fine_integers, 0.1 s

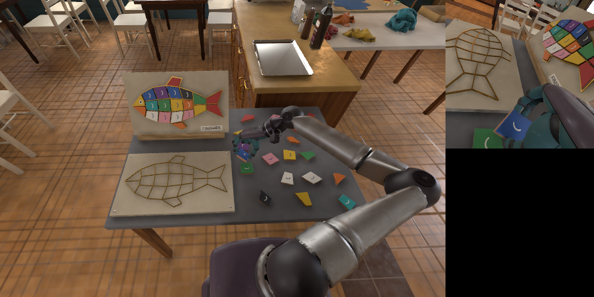R 494 40 61, -19 19 -96, 45 89 8, 42, tips 15 18 124, 23 75 125, 6 76 125, -10 41 59, -21 40 53. Base. Head -3 52. Camera 17 148 704, 62 -3 -79, -5 -100 0
49401,4017,6132,-6556,-28263,-2069,4201,1535,1833,12442,2320,7512,12527,588,7554,12530,-969,4064,5873,-2133,4030,5339,0,0,0,-494,9030

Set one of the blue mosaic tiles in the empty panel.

48707,11111,6740,-4148,-29315,-1322,2716,1628,3159,12232,2263,6865,12434,568,6940,12401,-974,4138,5728,-2115,4085,5254,-4,-9,-2,-522,9024
